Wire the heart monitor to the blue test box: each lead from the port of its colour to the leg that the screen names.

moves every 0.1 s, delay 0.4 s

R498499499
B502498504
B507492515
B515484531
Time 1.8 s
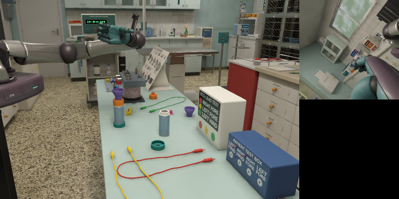C518 R469510495519486403403483483096t515488623i521606624m504606625r487607622l472604602e400541557

B523476547
B530469559
B535465568
R500500499 B538462574
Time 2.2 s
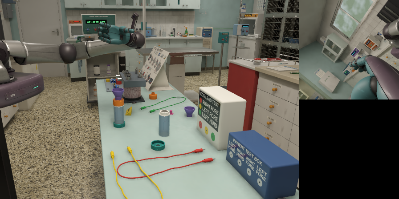C518 R470510498523486404404483479096t515488623i521606624m504606625r487607622l472604602e399541556

B539462577
B539462576
B536465571
B531469562
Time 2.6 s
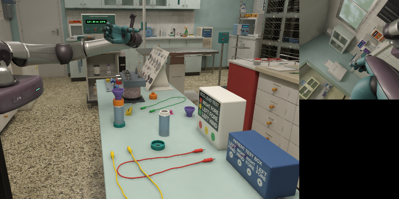C518 R475510503538486408408483465096t515488623i521606624m504606625r487607622l472604602e396541552

B525474551
B518481537
B510489521
hold
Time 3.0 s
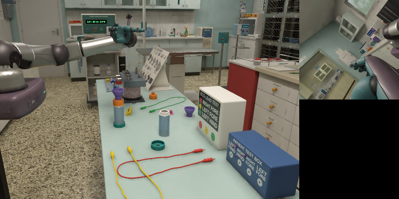C518 R481510513556486418417483446096t515488623i521606624m504606625r487607622l472604602e393541543

hold
hold
hold
hold
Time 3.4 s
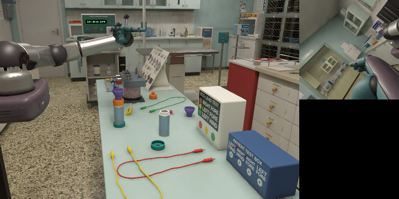C518 R482510517563486424423483439096t515488623i521606624m504606625r487607622l472604602e391541539

R502502494502493502500t500510501i500490501m500489500r500489500l500492504
R504505491504486504500t500512501i500488501m500488500r500488500l500491505
R509511486507477508500t500507501i500494500m500490500r500490500
R515516483509471511500t500504500i500497500m500496500l500499500
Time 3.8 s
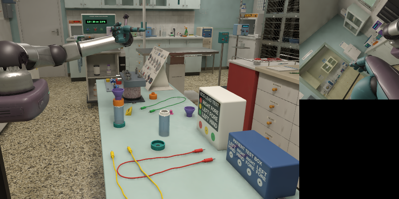C518 R482510518563486424423483439096t515488623i521606624m504606625r487607622l472604602e391541539

R522521482509467513500t500510501i500495501m500498500l501499501e449497496
R527524482508465514500t500502500i500498500e457501495
R530525484507466514500t500509501i500495501m500497500e465499495
R533524485506467514500t500496499i500502499m500500499
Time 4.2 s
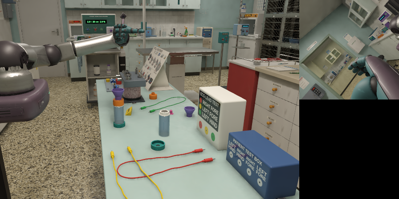C518 R484512515575493434434482427082t515498624i521595625m504595625r488595622l472596607e385541539

R535524486504468513500m500501500
R536523487503469513500
R536524488502470513500t500498500i500501500
R535523489501471514500
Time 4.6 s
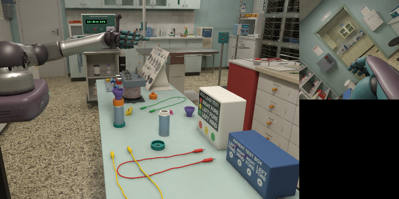C518 R494520511593510465467482407071t515505625i521591626m504592625r488594622l473595607e371541538

R533523489500471514500
R531523489499471513500
R529524489498470513500
R526525489497469513500
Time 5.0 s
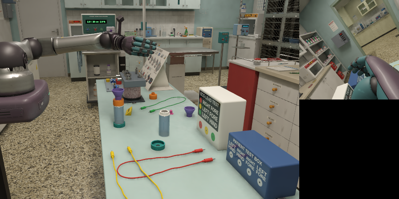C518 R507529508596526502506483402079t515500624i521594625m504594625r488594622l473595607e367530538

R523526488495468514500
R518527488494466514500e568406457
R513528488493464514500e574414447
R508528489492462514500e575428441
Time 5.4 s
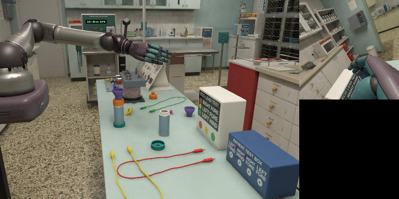C518 R516537507588539527535485408078t515500624i521593625m504594625r488594622l473595607e373514537

R504528489490462513500
R500527489489461512500
R498528487487460511500e563481453
R497530485485458510500e561496462
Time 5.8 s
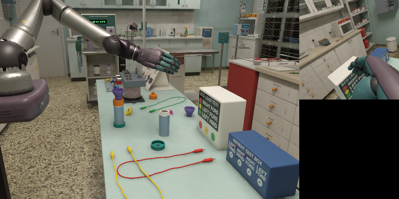C518 R521547504567554552567487427078t515500625i521593625m504594625r488594622l473595607e392485526

R497533482483456509500e561512472
R498536480481454509500e561523479
R498537480482457507500e556530484
R499536482483462505500e547532489
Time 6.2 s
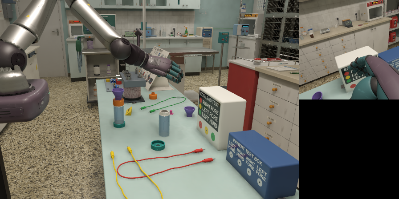C518 R520558501529569566594491468078t515500625i521593625m504594625r488594622l473595607e419471506

R498532487488472503500e534528493
R498525493492482501500e523522497
R498516497
hold
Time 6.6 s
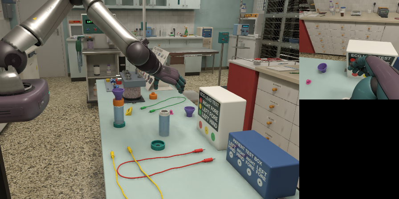C518 R519568496496581558599496511078t515500625i521593625m504594625r488594622l473595607e432477501

hold
hold
hold
R500499499500499500500
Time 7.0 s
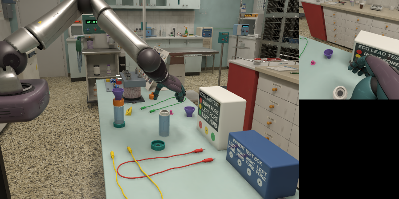C518 R518576493484586548595500531078t515500625i521593625m504594625r488594622l473595607e441484500

R499500499
R498507502
R497515505
R495524508
R495529510
R495531509
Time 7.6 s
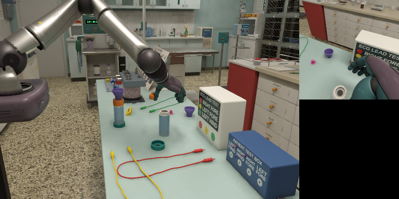C518 R518577494484586548595500532078t515500625i521593625m504594625r488594622l473595607e442485500

R496529506
R497528503e509519505
R498525501e509519504
R499524500e509519503
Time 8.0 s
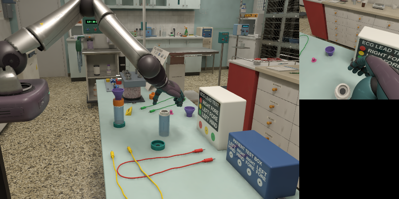C518 R517583496483586548595500532078t515500625i521593625m504594625r488594622l473595607e443488501

R499521499
R499514498
R499508498
hold
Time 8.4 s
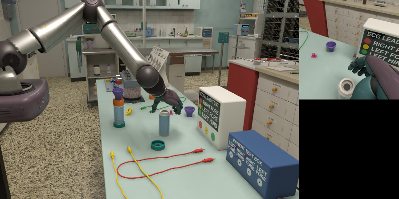C518 R516592498483586548595500532078t515500625i521593625m504594625r488594622l473595607e446493502

Rt500505500i500494500m500494500r500495500l500491502
Rt500511500i500488500m500488500r500489500l500482502
Rt500511500i500488500m500488500r500489500l500483502
Rt500511500i500488500m500488500r500488500l500488500
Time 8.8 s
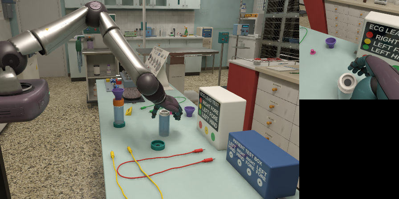C518 R516598498483586548595500532078t515500625i521593625m504594625r488594622l473595607e448497502

Rt500510500i500488500m500488500r500488500l500495500
Rt500510500i500495500m500493500r500489500l500497500
Rt500508500i500495500m500495500r500495500
Rt500501500i500499500m500499500r500495500l500497500
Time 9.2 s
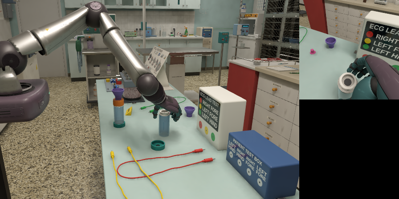C518 R516598498483586548595500532059t515509625i521583625m504583625r488585622l473579609e448497502

Rt500504499i500495499m500498499
Rt500508498i500494499m500497499
Ri500495499
Rt501511498i500493499m500495499r500498500l500498500
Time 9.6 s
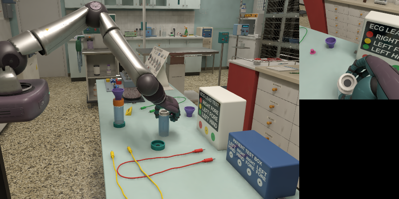C518 R516598498483586548595500532042t515517625i521575626m504575626r488572622l473573609e448497502

hold
Rr500498500
hold
hold
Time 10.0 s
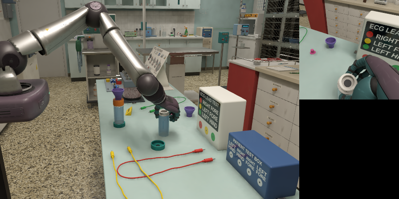C518 R516598498483586548595500532042t515517624i521573625m504574625r488569622l472571609e448497502

hold
hold
R499498498
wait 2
R498490499
R496483499
R487477498
R475478495
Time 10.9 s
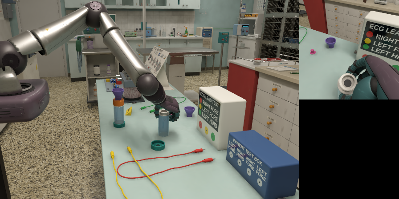C518 R516598498483586548595500532041t515517624i521573625m504574625r488567622l472569609e448497502

R462483493e481478505
R452489492e479480506
R446496492e480483507
R445500492e483486505
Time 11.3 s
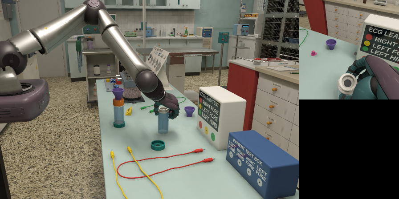C518 R515594498483586548595500532041t515517624i521573625m504574625r488567622l472569609e446494502

R450505492e488492505
R458510493
R471515495
R483517496
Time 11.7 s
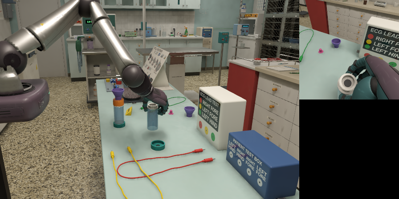C518 R502590496484586548595500532041t515517624i521573625m504574625r488567622l472569609e440487504

R492517497
R497514498
hold
hold
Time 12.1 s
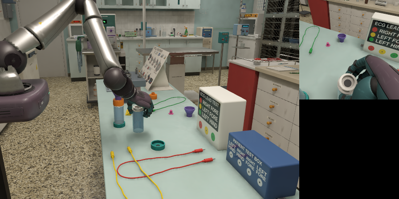C518 R488593494484586548595500532041t515517624i521573625m504574625r488567622l472569609e437485506

R499501499
hold
hold
hold
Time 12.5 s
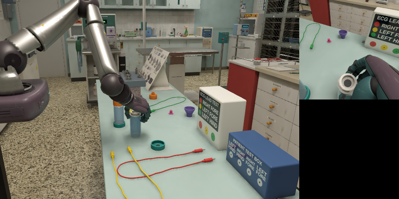C518 R486597494483586548595500532041t515517624i521573625m504574625r488567622l472569609e439489506

Rt500505500i500497500m500497500
Rt499500500i500499500m500499500
Rt500498500i500502500m500502500r500502500l500502500
Rt500496500i500504500m500505500r500505500l500505500
Rt501491500i500512500m500512500r500516500l500516500
Rt500488500i500515500m500514500r500522500l500518500
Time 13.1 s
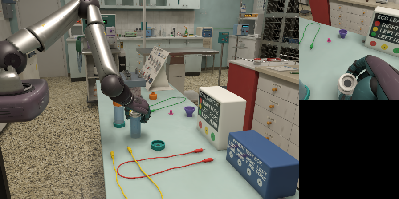C518 R486598494483586548595500532042t515517624i521573626m504574626r488567622l472569609e440489506

Rt500492500i500511500r500517500
Rl501505499
Rl500503499
hold
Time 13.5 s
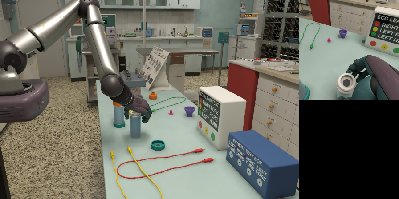C518 R486598494483586548595500532057t515510624i522581626m504582626r488577622l472580610e440489506

R499494499
R499484499
R500473497m500499500e486480497
R500464495e482475495
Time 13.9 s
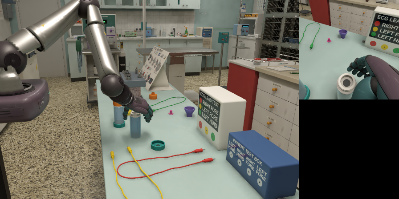C518 R486598494483586548595500532070t515504624i522589626m504590626r488590622l472590609e440489506

R503457489e481471490
R506451480e483468484
R508451474e486471481
R507457474
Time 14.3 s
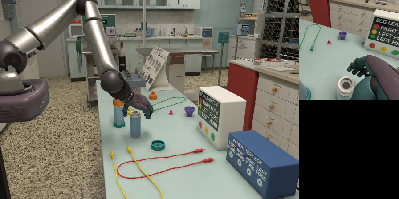C518 R486593493484586548595500532070t515504624i522589626m504590626r488590622l472592608e438486505

R505470481
R503483489
hold
hold
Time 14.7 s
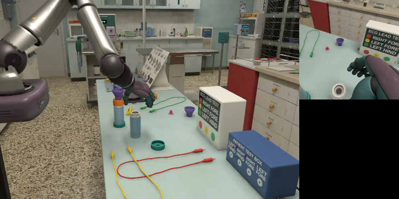C518 R488578488484586548595500532070t515504624i522589626m504589626r488590622l472592608e432476501

R499499499
hold
hold
Rt500498500i499503500m500495498r500499499
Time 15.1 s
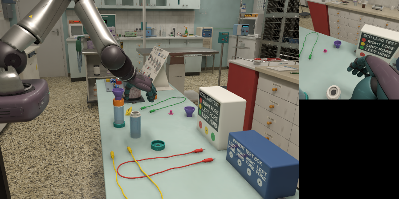C518 R489573484483586548595500532070t515504624i522589626m504589626r488590622l472592608e430472498

Rt500493500i497508500m500480490r500483496l501492502
Rt500488500i495513499m501460471r501459479l504467499
Rt500487499i495513498m502462456r502454456l507449478
Rt500491498m501478461r502471452l505458455
Rm500494479r501491471l503481457
Rm501499492l500500474
Rt500499500r501500498l500502491
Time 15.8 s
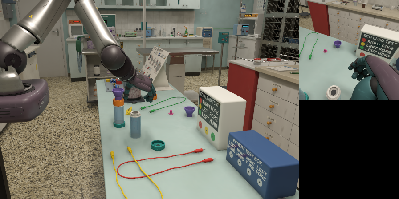C518 R489573484483586548595500532070t515497625i519598626m505566614r488569616l474579611e430472498

Rm501500499r501500498
Rr500500498l500500498
R499500497t500515502i499491502r500500497
R498502492t500512502i499488502
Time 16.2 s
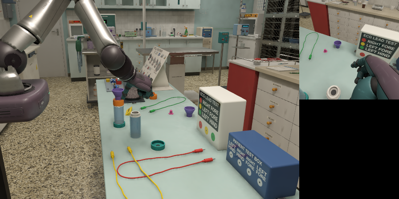C518 R489573484483586548595500532071t515488623i515606624m505544576r490540571l479538564e430472498

R497506486t500512500i500488501
R496509479500501500500t500508496i500489494
R495512473t500510490i500490490
R494514468500502501500t501512483i501488483
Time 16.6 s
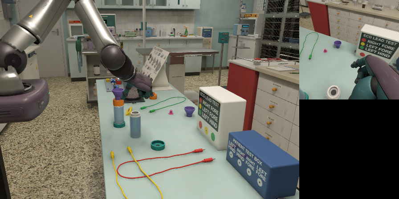C518 R489573484483586548595500532068t515491624i515604624m506544574r490540568l478539560e430472498

R491516462500502501500t501509486i502490487e529515486
R487519454500503501500t501511491i502490493e534519481
R482521448500503501500t501510497i501490499e538522474
R479522445501504501500i500495500e539523468
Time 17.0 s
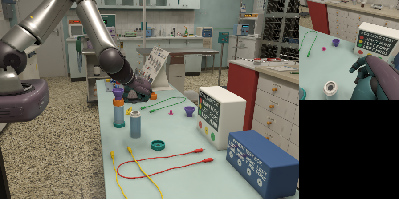C518 R488575479484586548595500532042t515507621i515585620m506544574r490540567l478539559e434474496

R477522445501504500500t500502500i500496500e538524463
R475520447502504500500e536525460
R474518451502504500500
R476515459502504500500t500503500
